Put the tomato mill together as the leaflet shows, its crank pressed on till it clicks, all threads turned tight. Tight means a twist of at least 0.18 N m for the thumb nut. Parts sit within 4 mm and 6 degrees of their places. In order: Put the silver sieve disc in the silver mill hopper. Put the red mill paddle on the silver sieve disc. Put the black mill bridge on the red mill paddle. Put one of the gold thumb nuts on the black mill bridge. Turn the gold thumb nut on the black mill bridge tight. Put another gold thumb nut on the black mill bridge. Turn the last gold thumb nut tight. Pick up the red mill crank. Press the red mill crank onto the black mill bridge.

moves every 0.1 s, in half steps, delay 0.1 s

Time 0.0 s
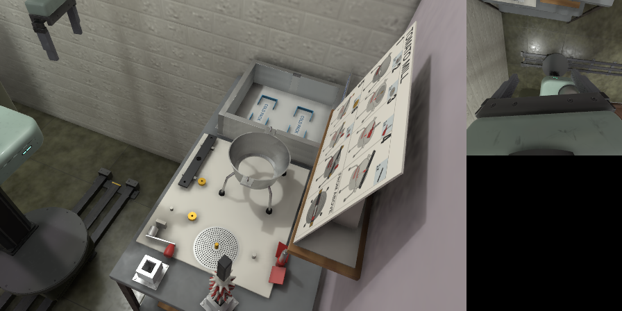C551 R409628428501600498483498402110e322576404

hold
B500505500
B500518500
B500534500
B500545499
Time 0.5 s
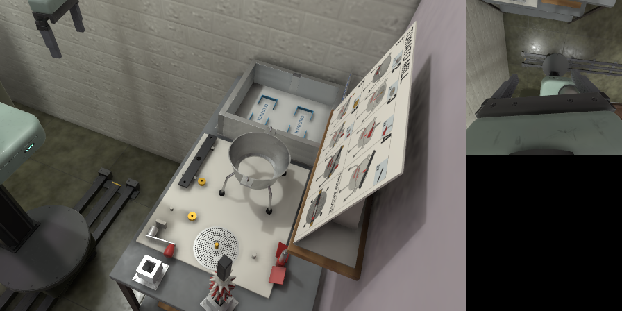C551 R411628433502600498482499402110e323576407

B500549499
B500546499
B500537500
B500521500
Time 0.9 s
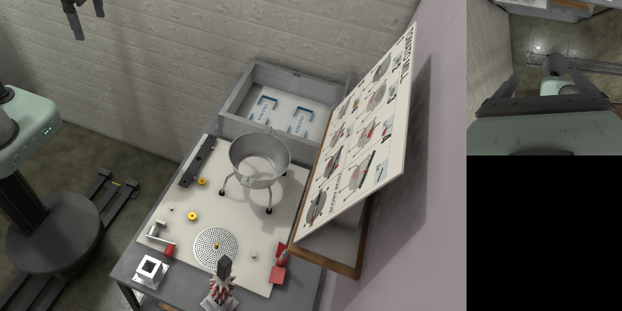C551 R419628453501600498482498402110e330576426

hold
hold
hold
hold
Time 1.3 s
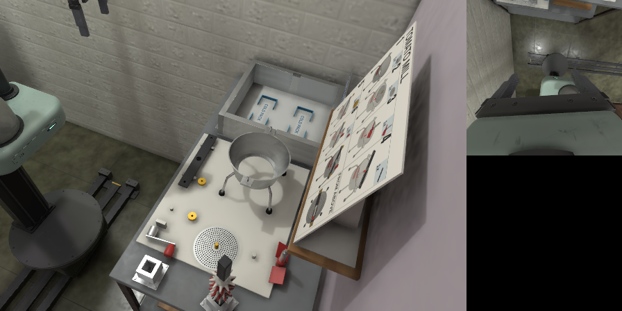C551 R420628455501600498482498402110e332576431

hold
R525524466495504487460
R553548433489510474460
R561556421490512470460
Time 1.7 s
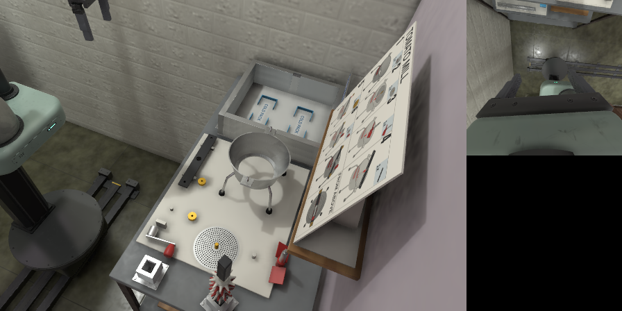C551 R424632450508600495480497402083e332576431

R561554421489512468464
R559552422487510468500
R561552421487510468500
R562552423489512468500
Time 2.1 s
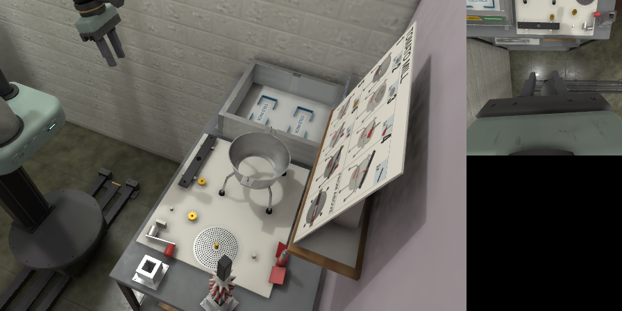C551 R439645431532593484469494405034e332576430

R559552422489512468500
R558552420487512468500
R560552420487512468500
R561552421487512468500
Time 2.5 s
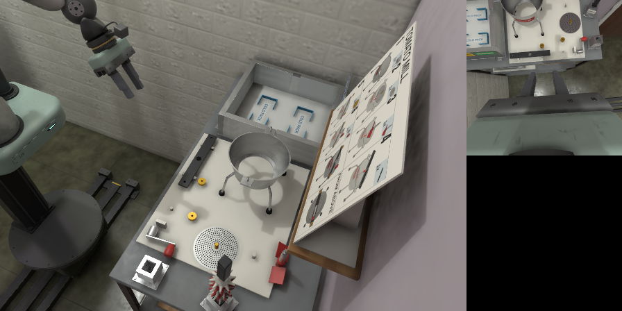C551 R451655416549583474460494408034e336576430

R558548425487510468500
R548542437491508473500
R537534448494506479500
R534530452492506481500
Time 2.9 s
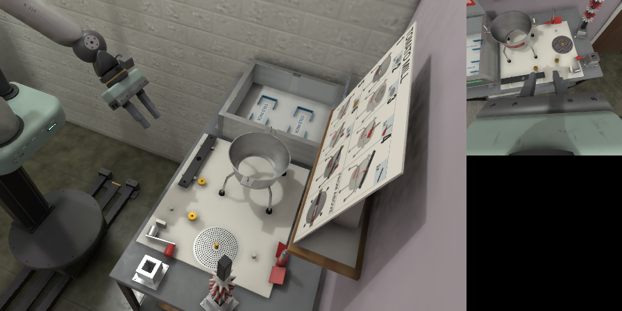C551 R464666399564568463452497412034e350578429

R541536447494506485500e563518511
R548546437497506486500e577526503
R552552431500504494500
R551554428503500503500
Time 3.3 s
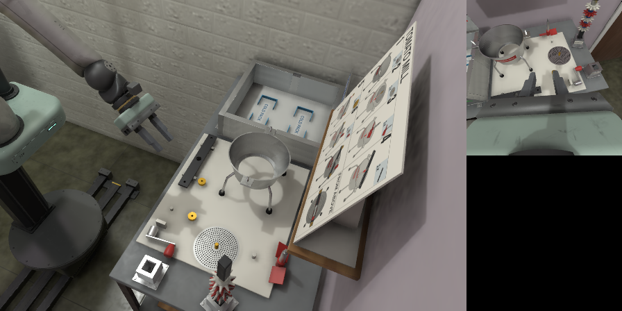C551 R472675388568561459449499414034e361582430

R551558428508498510500e583542486
R549560428510498515500e595556522
R548556433511496517500e603572542
R549554435510496520500e601582526
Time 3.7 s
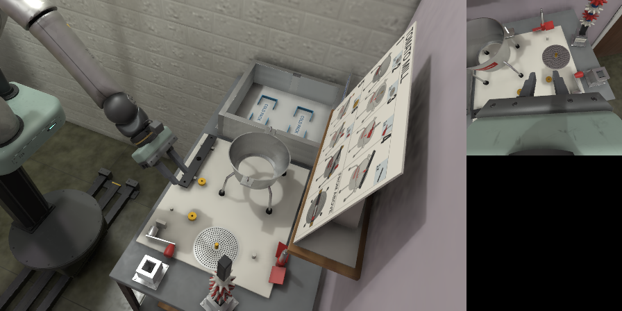C551 R483688372562570464450500413034e381592429

R552554431509496518500e593588495
R551558428512496519500
R549558428512496519500
R547558429510496520500
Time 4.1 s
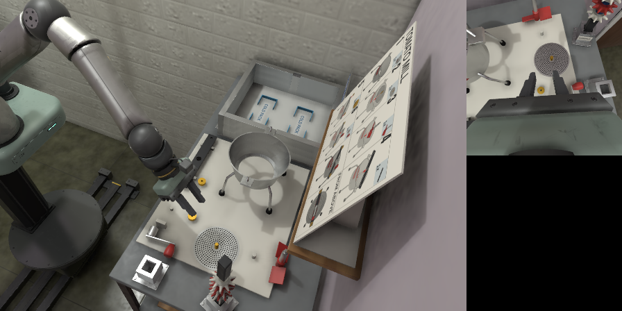C551 R496702354550582473453500412034e407617427

R537546446508496514500
R516522476505498507500
R503500497
hold
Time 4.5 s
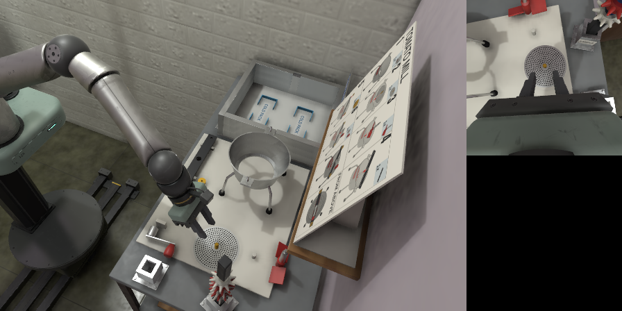C551 R501708347544587478455500411034e413629419

hold
R513528495499500498500
R525556488
R527566482
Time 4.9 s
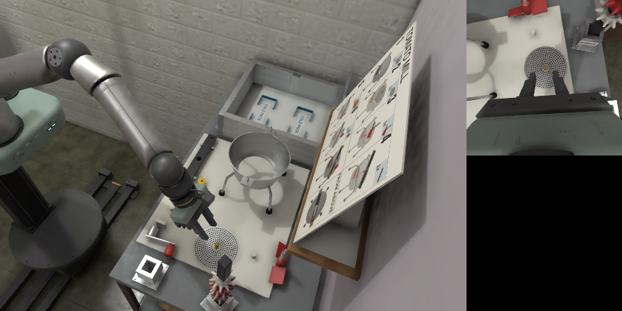C551 R503713346544587477455500411034e414630419

R524556484
R518544491
R513530495
R506514498
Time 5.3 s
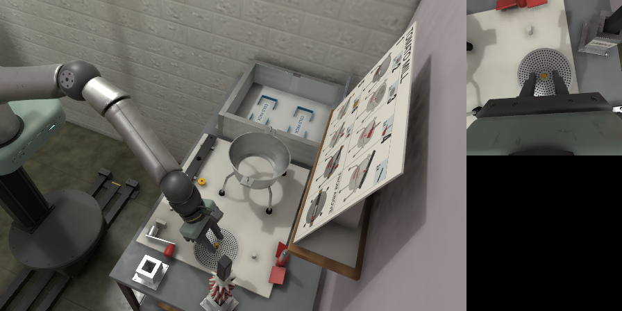C551 R508724344544587477455500411034e417642414

hold
hold
R500498500499500498466
hold
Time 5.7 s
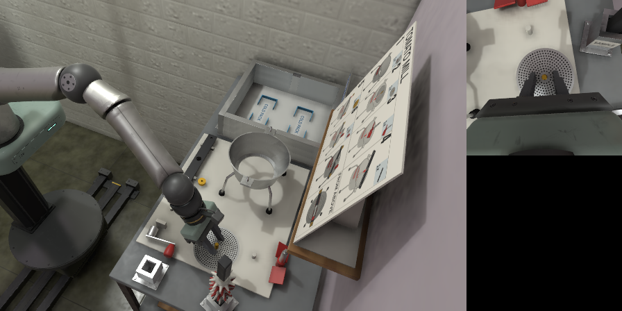C551 R508725343545586477455500411029e418644413

hold
hold
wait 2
R502464504
R506426509
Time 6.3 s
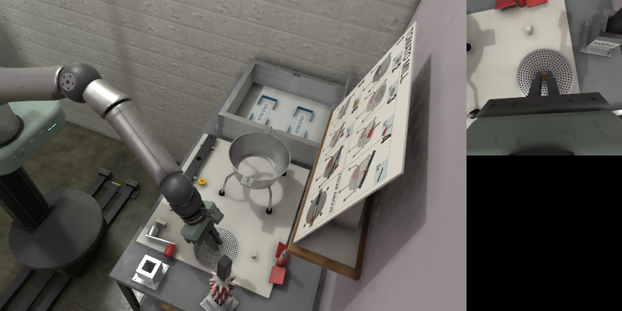C551 R508725343545586477455500411011e417642414

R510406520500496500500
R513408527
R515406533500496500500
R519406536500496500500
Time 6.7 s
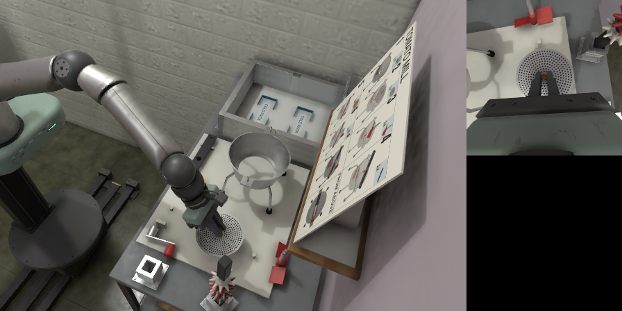C551 R511704348546586478457500410011e415634418

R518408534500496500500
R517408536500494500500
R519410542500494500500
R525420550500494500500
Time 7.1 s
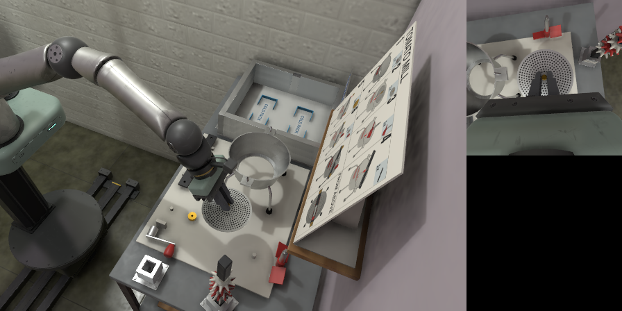C551 R514686355546586480460500408000e413629420

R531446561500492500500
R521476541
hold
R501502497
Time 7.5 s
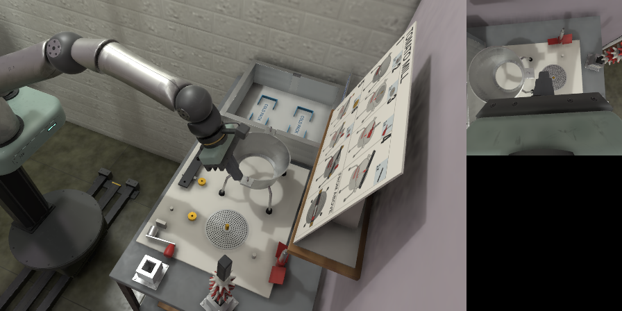C551 R519673366547586482464500407000e413628422

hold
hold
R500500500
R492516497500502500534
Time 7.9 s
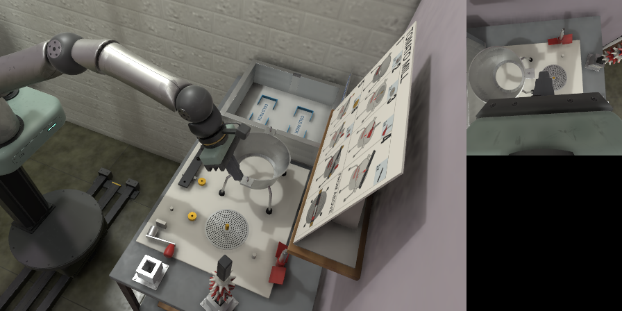C551 R519674366547586482464500407000e413629421

R475554491500506500500
R461586488500510500500
R461598490501510502500
R468602489501508502500
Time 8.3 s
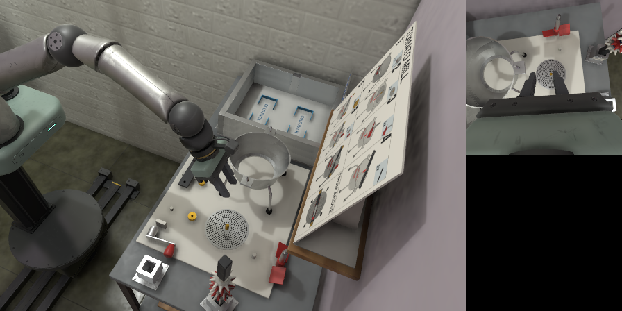C551 R513687364546586480459500409034e412627427

R471606488500506500500
R477588492500506500500
R488544498
R496510502
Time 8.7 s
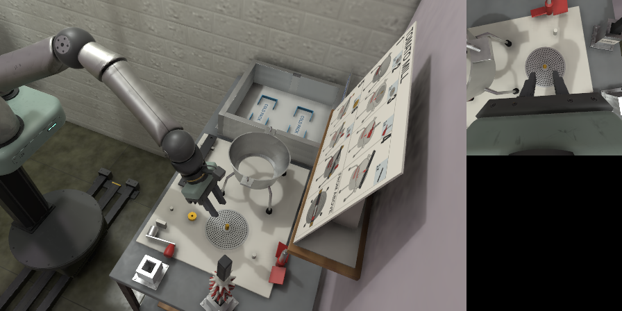C551 R508708362545587478455500411034e414630429

hold
hold
R514528492
R526558485
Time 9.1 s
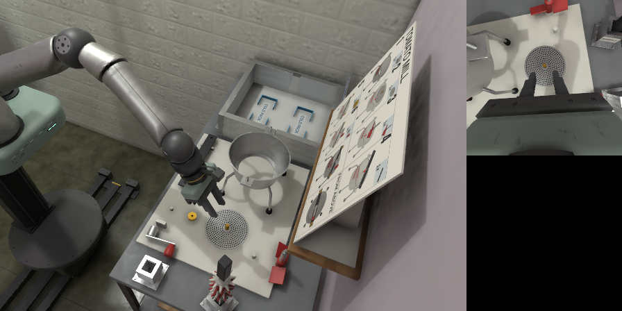C551 R508708362545586478455500411034e414630430

R530570484
R526560485498500501500
R521548489
R514532492
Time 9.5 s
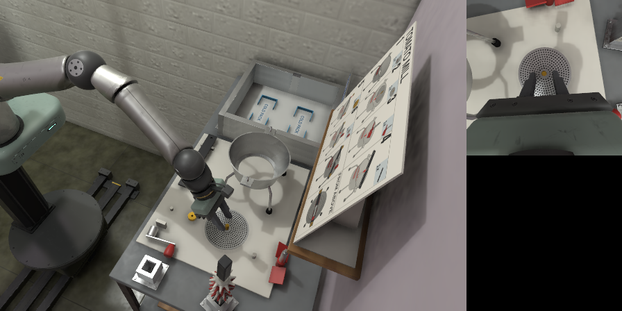C551 R514722359544587477455499411034e419642424

R506512498
hold
R500500500
R500500500500500500466
